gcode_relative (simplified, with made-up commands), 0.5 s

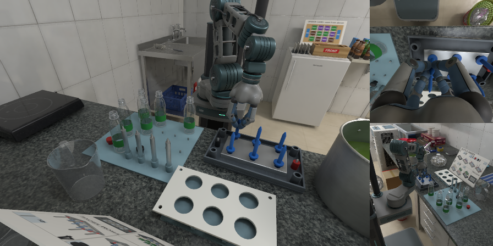R 370 192 113, 8 -5 -100, 70 72 1, 6, tips 0 -11 156, 13 0 156, 0 14 158, -12 0 157. Base. Camera 978 228 484, -77 -32 -55, -39 92 1

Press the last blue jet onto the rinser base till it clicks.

G91 G1 X-1.6 Y1.7 Z2.9 A0.0 B0.0 C0.0 S0.0
M100 (thumb) 0.0 -5.9 4.9
M100 (index) 7.9 0.0 8.0
M100 (middle) 0.0 7.9 9.0
M100 (ring) -7.8 0.0 9.0
